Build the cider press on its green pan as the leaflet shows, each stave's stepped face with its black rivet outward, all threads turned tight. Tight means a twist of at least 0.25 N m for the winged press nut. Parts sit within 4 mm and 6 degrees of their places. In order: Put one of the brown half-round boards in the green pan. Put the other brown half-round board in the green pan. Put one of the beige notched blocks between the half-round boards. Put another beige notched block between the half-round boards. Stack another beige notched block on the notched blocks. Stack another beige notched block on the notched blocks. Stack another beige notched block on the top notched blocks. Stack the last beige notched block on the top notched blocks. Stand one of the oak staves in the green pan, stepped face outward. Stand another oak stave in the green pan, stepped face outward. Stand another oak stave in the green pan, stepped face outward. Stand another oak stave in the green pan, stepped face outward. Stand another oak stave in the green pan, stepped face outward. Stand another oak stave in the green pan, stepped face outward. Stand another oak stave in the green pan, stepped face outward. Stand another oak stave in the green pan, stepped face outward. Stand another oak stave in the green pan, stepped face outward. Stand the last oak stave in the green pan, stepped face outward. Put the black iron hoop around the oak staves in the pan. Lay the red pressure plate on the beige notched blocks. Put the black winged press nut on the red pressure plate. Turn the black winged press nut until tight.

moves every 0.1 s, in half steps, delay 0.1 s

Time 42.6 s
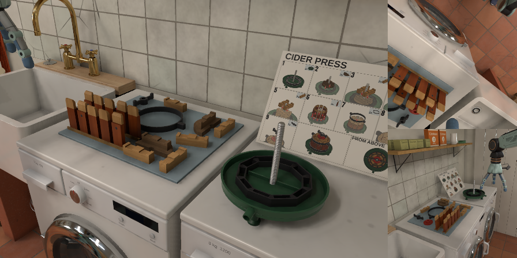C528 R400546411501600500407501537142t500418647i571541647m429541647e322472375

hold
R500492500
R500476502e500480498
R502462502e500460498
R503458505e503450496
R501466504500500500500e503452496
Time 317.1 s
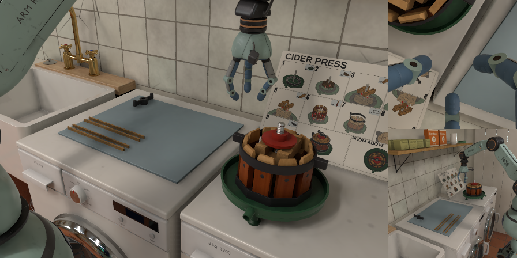C528 R532574441503600503419501559051t500467646i529517647m471517647e462487392

R500500500 B500525500
B501528500
B501531500
B500533500
B500535501
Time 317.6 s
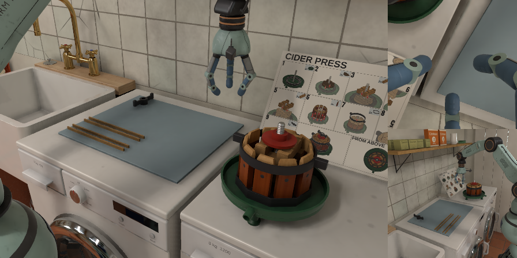C528 R520574449503600503419501559051t500467646i529517647m471517647e451487400

B500535501
B501537500
B501537500
B501537500
B500536500
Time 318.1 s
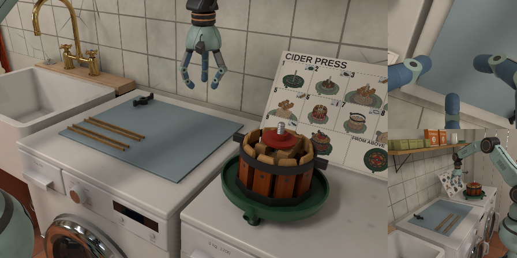C528 R503574461503600503419501559051t500467646i529517647m471517647e434487411

B500534500
B500532500
B500530500
B500527500
B501523500
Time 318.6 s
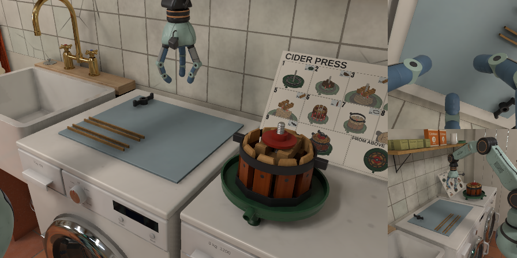C528 R488574471503600503419501559051t500467646i529517647m471517647e419487421

B501518500
B500514500
B500510500
B500506500
hold
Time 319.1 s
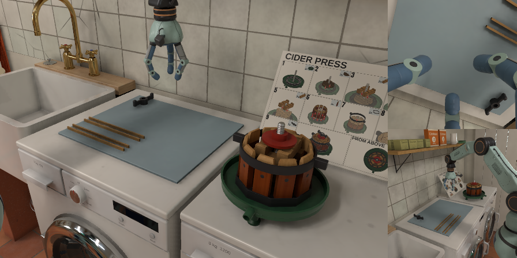C528 R480574477503600503419501559051t500467646i529517647m471517647e411487427

hold
R494510519500492500500
R483522541500482498500
R474532558502476498500
R470536567502472498500
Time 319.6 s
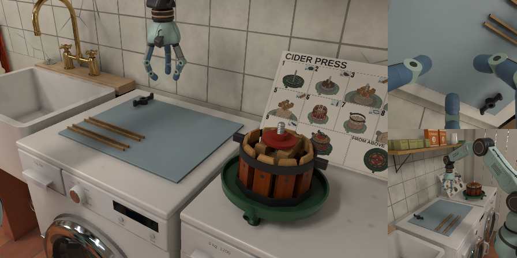C528 R478577481504600503415501553051t500467646i529517647m471517647e411488429

R467542581503466496500
R463548590503462496500
R460550594503460496500
R460550596503460495500
R460552596503460495500
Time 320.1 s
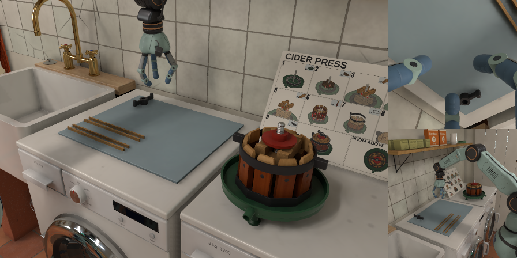C528 R469588504505600506403503523051t500467646i529517647m471517647e410497441

R459552598503460495500
R459552598503460495500
R460550594503460495500
R465544583503464495500
R471540574503468495500
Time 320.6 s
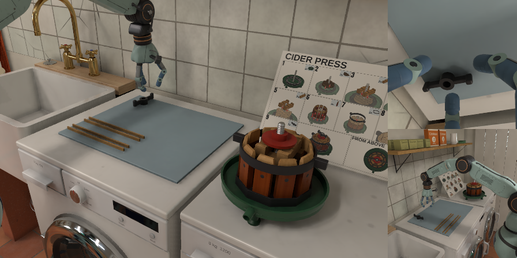C528 R458602531506599510401508485051t500467646i529517647m471517647e407514457

R475532562503474496500
R479526551503480496500
R486520538503484496500
R488514526502490498500
R495508513502494498500
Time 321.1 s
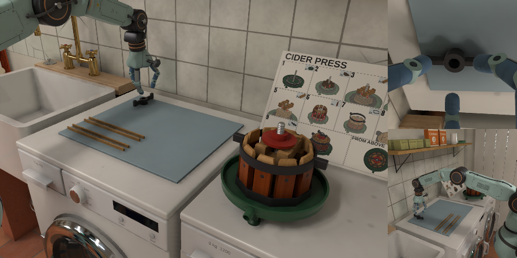C528 R452611547508599513408512462051t500467646i529517647m471517647e405530466

R499502504500498500500
hold
hold
hold
hold
R500518498498500500500
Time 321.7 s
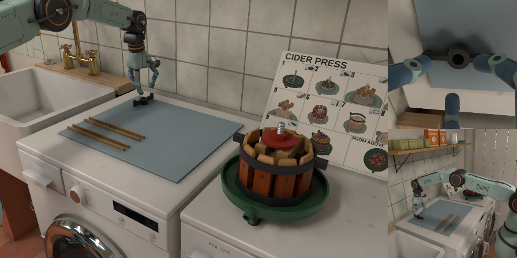C528 R451611549507599513409512460051t500467646i529517647m471517647e404532467

R500536498496500501500
R500546498
R502542500
R500536500
R500528500
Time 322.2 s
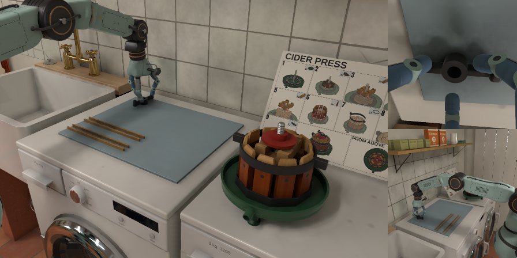C528 R451620548507599511409511460051t500467646i529517647m471517647e405539468

R500512500
hold
R500500500
hold
hold
hold
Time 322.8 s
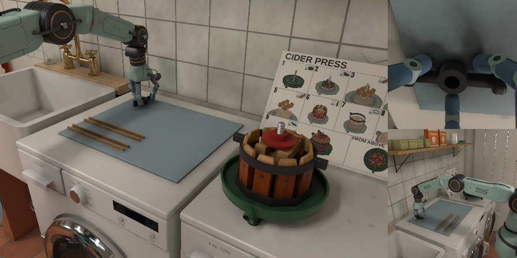C528 R451624548507599511409511460051t500467646i529517647m471517647e405541468

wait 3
Rt500511500i489494500m511494500
hold
Rt500512500i489494499m511493499
Rt500512500i489494499m510494499
Rt500501499i496498498m504497498
Rt500503497i493496496m509495495
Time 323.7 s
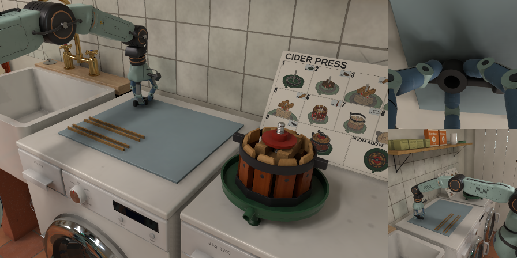C528 R451624548507599511409511460028t500479648i519511647m480511648e405541468

R500502500t500504496i491495494m511494493
Rt500506497i491497496
Rm510495495
Ri491498496
Ri490497496
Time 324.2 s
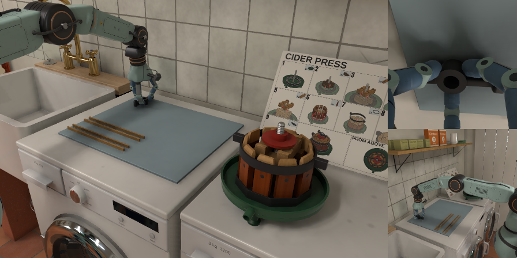C528 R451624548507599511409511460027t500478646i519510646m481510646e405541468

Rt500506497m511495495
hold
R500488500i489497495
R500470500t500506497m512494495
R504454491500502500500
R511444476500506500500t500507497i488496494m513493494
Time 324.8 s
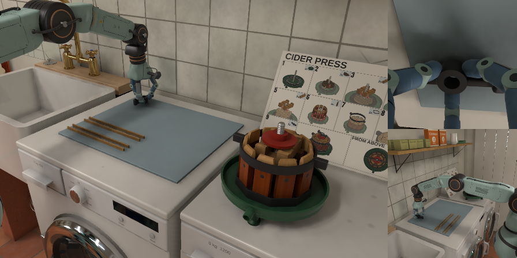C528 R451621548507599511409511460027t500479645i519510646m481511646e405539468

R524442452500510502500
R538446424500516502500
R546448405498520500500i488496495
R547448399498522500500
R548448397500522502500
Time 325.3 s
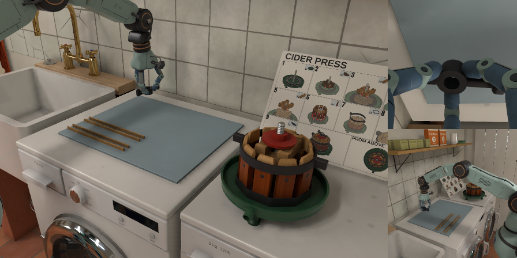C528 R459607532508599510405511471027t500479645i518510645m481510646e408517458

R550448398500522502500
R552446398500522500500
R550446398498522500500
R552446396498522502500
R552446396500522502500
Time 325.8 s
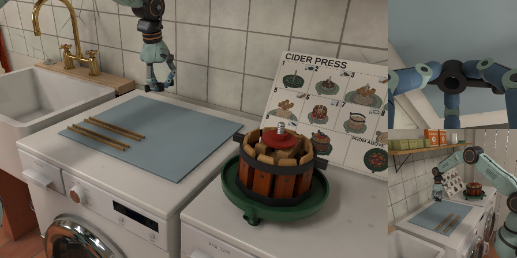C528 R472593504510599509401510492027t500479645i518510645m481510646e411497441

R552448396500522500500
R550448396500522500500
R550448398498522500500
R549448402498520500500i488497495m514494494
R548452408500520500500
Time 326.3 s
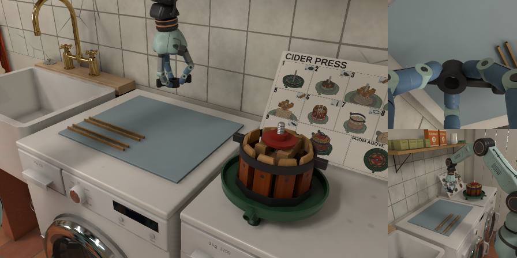C528 R486579475511599508401510513027t500479645i518510645m481511646e412487426

R541458421500518500500
R529476439500514500500
R521500459500508500500
R510512480498504500500
R504508493
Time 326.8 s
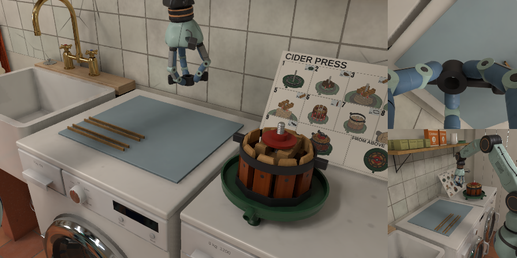C528 R495571456512599507404509527027t500479645i518510645m481511646e414484417

hold
hold
hold
Rt500506498i487497495m515493493 B500498500
B500493500
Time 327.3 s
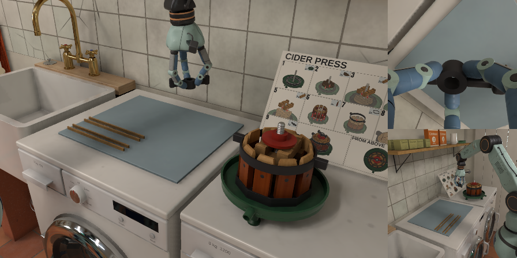C528 R496572455512599506404510527027t500479645i518510645m481511646e414484417

B500487500
B499482500
B499478501
B499474501
B499470501
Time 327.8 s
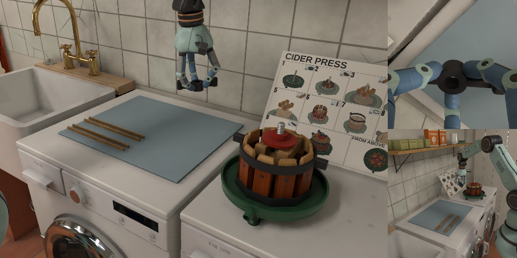C528 R502572450512599506404510527027t500479645i518511646m481511646e420484412

B499467500
R502500498 B499465500
B499464501
B499465501
B499464501
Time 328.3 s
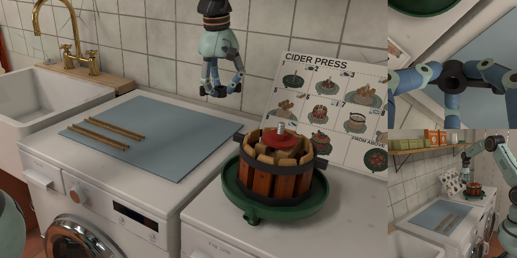C528 R517573440512599506404510527027t500479645i518511646m481511646e435484402

B499465500
B499467500
B499470500
B499473501
B499477501
